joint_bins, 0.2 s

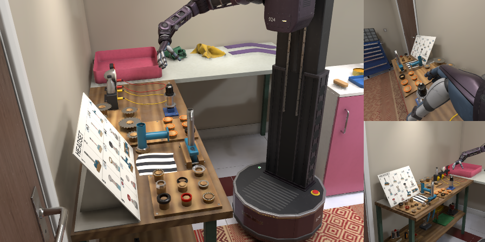R joints 16 79 -36 83 142 -45 -25, 444 -370 1026, -6 71 -70, 100 8 0, 81, tips 13 -10 103, 18 89 104, 3 90 105, -11 90 102, -24 88 86. Torso joints 799. Base. Camera 1529 852 1557, -60 -65 -46, -72 69 -4

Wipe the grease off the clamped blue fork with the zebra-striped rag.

134 121 127 118 123 121 129 255 128 128 128 128 128 128 128 128 128 128 128 128 128 128 128 128 152 161 119
